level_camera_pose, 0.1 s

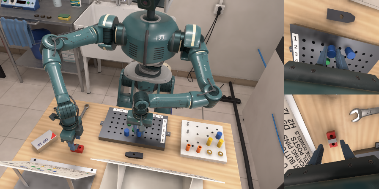R -258 829 557, 0 100 0, 16 0 99, 49. L 25 829 626, 0 100 1, -99 0 14, 24. Base. Camera 874, 3 68 73, 100 -5 0
R436707389500600500516500599049 L506707406500600501401500514024 B500500500

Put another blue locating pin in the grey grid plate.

L506709406500600500401500514000
